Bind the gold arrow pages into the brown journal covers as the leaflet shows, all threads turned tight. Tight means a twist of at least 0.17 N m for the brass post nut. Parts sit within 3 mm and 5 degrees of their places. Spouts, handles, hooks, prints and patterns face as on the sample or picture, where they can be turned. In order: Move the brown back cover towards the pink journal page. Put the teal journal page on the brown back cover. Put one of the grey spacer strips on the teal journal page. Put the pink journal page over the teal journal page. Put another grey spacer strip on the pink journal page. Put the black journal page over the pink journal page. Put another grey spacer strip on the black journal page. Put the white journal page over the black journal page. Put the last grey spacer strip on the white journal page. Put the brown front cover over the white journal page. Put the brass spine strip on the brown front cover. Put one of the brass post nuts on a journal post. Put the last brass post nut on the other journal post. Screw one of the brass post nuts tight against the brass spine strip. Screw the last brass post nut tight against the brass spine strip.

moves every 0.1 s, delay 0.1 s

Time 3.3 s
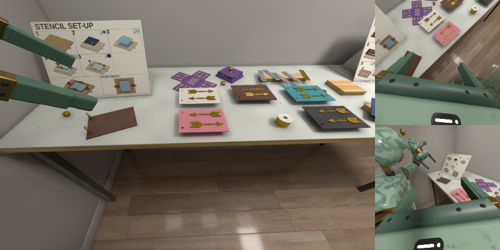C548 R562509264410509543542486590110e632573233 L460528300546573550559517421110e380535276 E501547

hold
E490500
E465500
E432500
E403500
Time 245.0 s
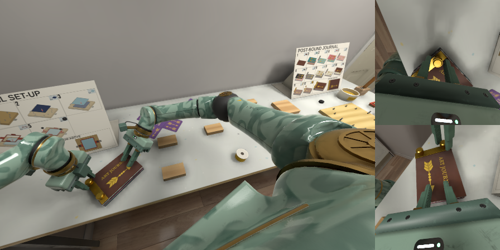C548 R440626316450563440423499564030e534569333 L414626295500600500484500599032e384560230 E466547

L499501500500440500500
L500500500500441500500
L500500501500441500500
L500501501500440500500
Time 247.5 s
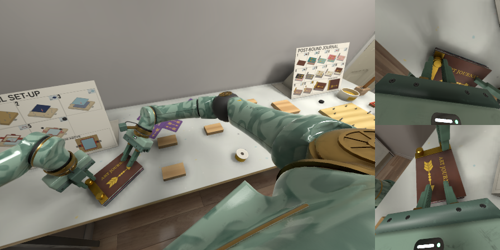C548 R440626316450563440423499564030e534569333 L414626295500600500569500572021e383553232 E466547

L500501500499560500500
L500500500499560501500
L499500500500560501500
L499500500499560501500
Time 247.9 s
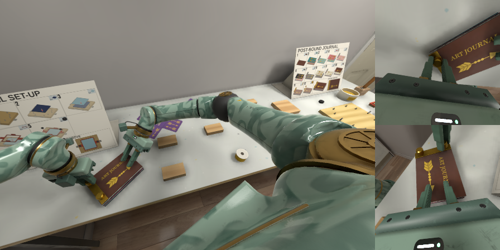C548 R440626316450563440423499564030e534569333 L414626295500600501600500492021e383548233 E466547

L499500500499560501500
L499500500499560501500
L499500500500560501500
L499500500500560501500
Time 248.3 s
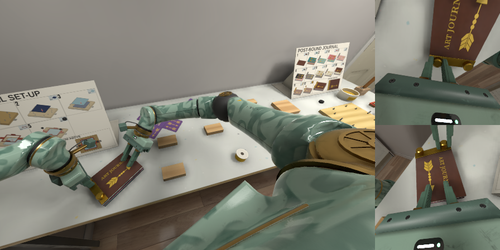C548 R440626316450563440423499564030e534569333 L414626295500600500557500418021e384543235 E466547

L499500500499560501500
L499500500499560501500
L499500501500560501500
L499500501500560501500
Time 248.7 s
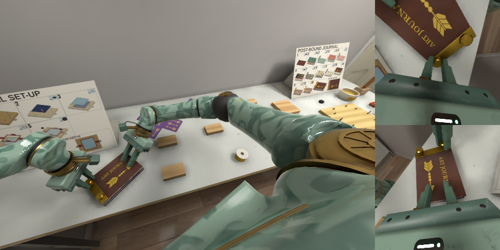C548 R440626316450563440423499564030e534569333 L414626295500600500472500404021e385539237 E466547

L499500501500560501500
L499500501499559501500
L499500501499546501511
L499500501500523501500
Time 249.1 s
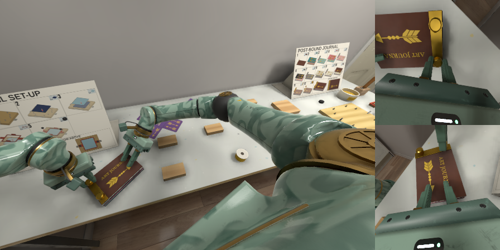C548 R440626316450563440423499564030e534569333 L414626295500600500411500454033e386536238 E466547

hold
L499501501500501500500
L499501501500487500500
L500500501500463500500
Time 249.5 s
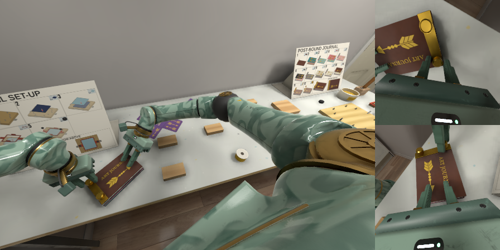C548 R440626316450563440423499564030e534569333 L414626295500600501412500453032e386536238 E466547

L500500500500446499500
L499501500500441499500
L499501501500440499500
L500501501500440500500
